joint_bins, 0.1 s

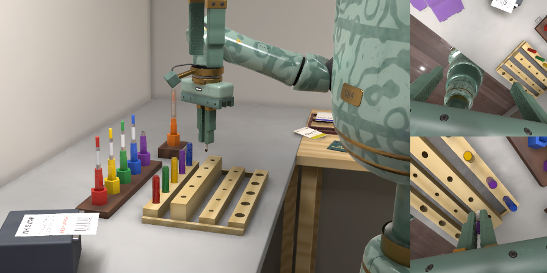R joints -10 12 25 115 143 139 75, 261 -413 909, 0 0 -100, 55 -83 0, 7. L joints 85 6 -84 102 124 -119 136, 346 -43 1139, 0 0 -100, 0 -100 0, 110. Torso joints 474. Base. Camera 506 709 1238, -20 -94 -28, -98 21 2

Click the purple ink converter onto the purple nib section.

140 137 128 115 130 130 125 0 128 128 128 128 128 128 128 255 128 128 128 128
